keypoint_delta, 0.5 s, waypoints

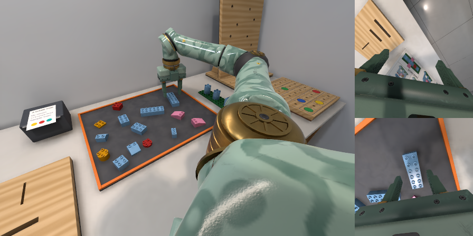R -23 337 589, 1 100 1, 94 -1 34, 58. L -346 152 -94, 0 100 1, -29 0 -96, 110. Base. Head -73 39. Camera 389, 0 64 77, 100 0 0

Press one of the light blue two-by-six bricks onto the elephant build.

R501520501500500500500500500 L500500500 B500500500
